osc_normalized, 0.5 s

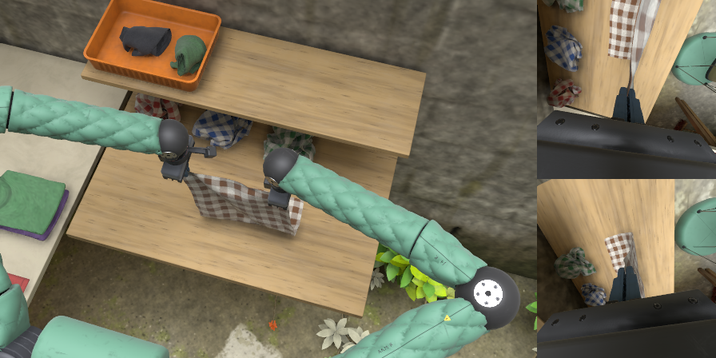R 656 -169 291, 14 0 -99, -99 0 -14, 2. L 654 98 293, 14 0 -99, -99 -1 -14, 2. Base. Camera -19 -317 1705, 45 12 -89, 28 -96 1

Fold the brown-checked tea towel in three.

[-0.326, 0.005, -0.324, 0.000, 0.060, 0.002, 0.95, -0.326, -0.001, -0.325, 0.003, 0.055, -0.001, 1.00, 0.000, 0.000, 0.000]
